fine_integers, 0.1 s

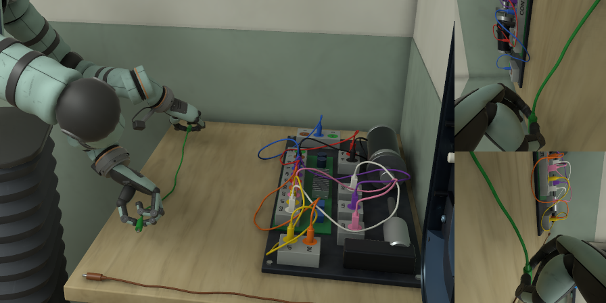R 357 -232 891, -6 -61 -79, 99 -12 2, 2, tips 15 27 90, 15 48 91, 5 36 59. L 471 233 892, 16 59 -79, -98 21 -4, 3, tips 15 -27 90, 15 -47 91, 6 -37 58. Base. Camera 404 -1253 1484, 10 91 -40, 99 -10 1
35726,-23200,89087,19591,17333,-6536,234,1484,2717,9012,1542,4775,9147,523,3647,5921,47059,23284,89196,-16180,19816,5118,294,1473,-2675,9007,1541,-4745,9142,570,-3714,5789,0,0,0

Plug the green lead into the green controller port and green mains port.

36984,-21841,92435,20802,17776,-5062,0,1684,4317,8112,1842,3275,8147,521,3647,5686,47111,22028,92438,-17635,20167,3813,47,1573,-3875,8407,1741,-3645,8442,568,-3709,5580,-19,-9,0
